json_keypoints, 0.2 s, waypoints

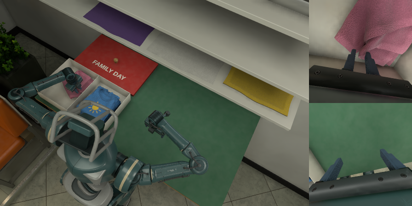R 343 -173 179, 9 3 -100, -8 -100 -3, 101. L 358 448 54, 9 1 -100, 100 1 9, 25. Base. Camera -132 -388 1420, 44 22 -87, 53 -85 5
{"right": {"points": [331.7, -175.9, 298.6, 347.6, -112.7, 181.2, 338.1, -232.8, 177.2]}, "left": {"points": [348.1, 447.6, 173.7, 381.0, 448.7, 56.1, 336.0, 448.1, 52.2]}, "base": [0.0, 0.0, 0.000]}

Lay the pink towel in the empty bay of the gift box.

{"right": {"points": [331.8, -176.0, 298.6, 347.7, -112.8, 181.2, 338.2, -232.9, 177.2]}, "left": {"points": [352.7, 451.8, 193.7, 381.3, 452.8, 75.0, 336.2, 452.1, 72.7]}, "base": [-0.1, -0.1, 0.000]}
